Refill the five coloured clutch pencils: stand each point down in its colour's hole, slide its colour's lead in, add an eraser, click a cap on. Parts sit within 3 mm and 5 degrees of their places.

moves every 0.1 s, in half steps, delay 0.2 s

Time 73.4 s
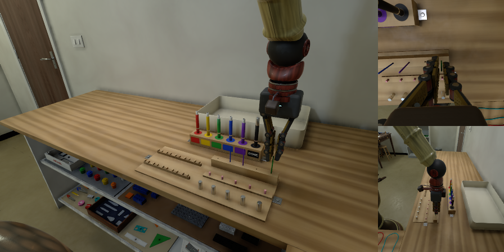C526 R554588372500600500585500447004e504442319

hold
hold
R497488499
R497472499
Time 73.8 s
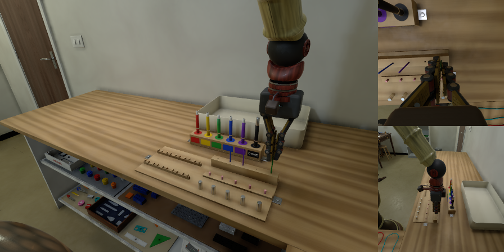C526 R554588372500600500585500447002e504442319

R499450498
R498430497
R494418502
R490414510
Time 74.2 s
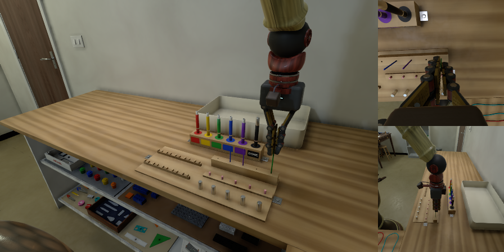C526 R554581372500600500585500447002e502439318

R478418532
R463426560
R449434581
R441444590
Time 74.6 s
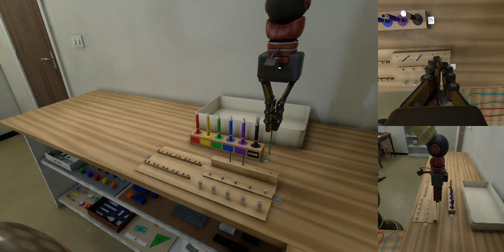C526 R552564377500600500585500447002e497430314

R440448593
R440450593
R440456593
R439466594
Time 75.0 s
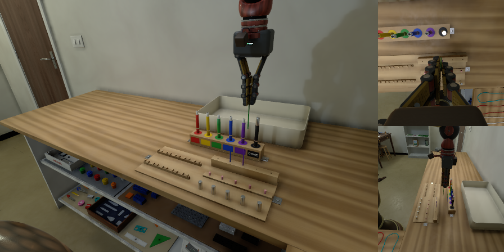C526 R541554394500600499585500447002e489429321

R442478589
R452488577
R462496558
R474496540
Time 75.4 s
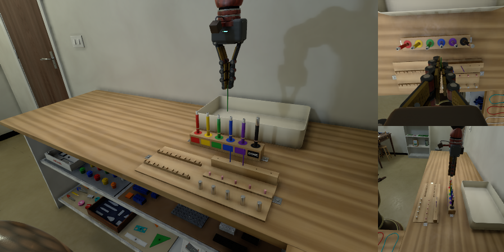C526 R528547416500600499585499447002e483433330

R485496520
R495496506
hold
hold
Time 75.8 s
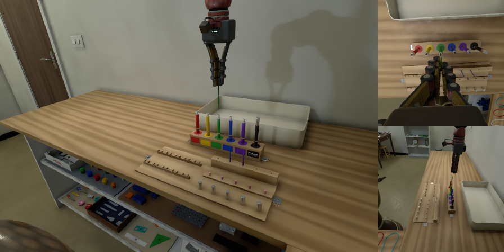C526 R523547424500600499585500447002e480437335

hold
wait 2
R502498496
hold
hold
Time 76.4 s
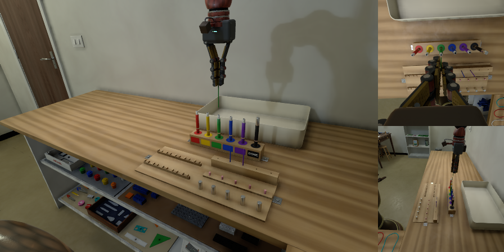C526 R523547424500600500585500447002e480438335

R499496496
hold
R499498498
R499512498
